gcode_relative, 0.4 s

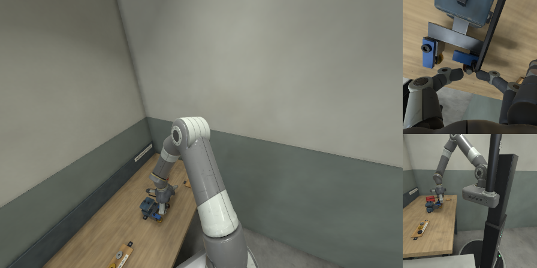R 521 90 89, 0 0 -100, 83 -56 0, 25, tips 0 -25 158, 30 125 157, 0 23 161, -30 125 157. Base. Camera 18 115 937, 73 -39 -56, -47 -88 0

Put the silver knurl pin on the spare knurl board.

G91 G1 X0.0 Y0.0 Z0.0 A0.0 B0.0 C0.0 S14.0
M100 (thumb) 0.0 4.9 0.0
M100 (middle) 0.0 -6.7 0.1
